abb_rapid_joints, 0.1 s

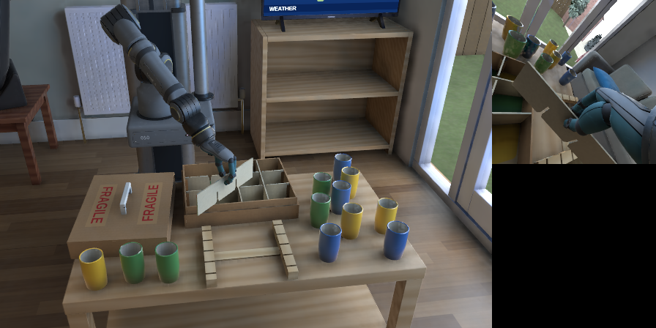R joints 28 42 51 107 -27 11 -17, 517 191 616, 5 5 -100, 68 73 7, 0, tips 13 34 104, 17 45 105, 4 45 105. Torso joints 266. Base. Camera 1556 100 1256, -86 12 -49, 14 99 0
MoveAbsJ [28.3,41.7,51.2,107.2,-27.2,10.9,-17.2], vmax, fine, tool0;
g_MoveTo 0.0;
Set_thumb [13.1,34.4,104.2];
Set_index [17.2,45.4,105.3];
Set_middle [3.5,45.2,105.2];
Set_torso [265.5];
Set_base [0.0,0.0,0.0];

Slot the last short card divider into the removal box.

MoveAbsJ [43.5,47.3,65.1,114.6,-29.7,16.2,-30.4], vmax, fine, tool0;
Set_thumb [14.6,46.4,99.6];
Set_index [16.8,37.4,102.1];
Set_middle [3.8,40.6,103.1];
Set_base [0.2,0.1,0.0];
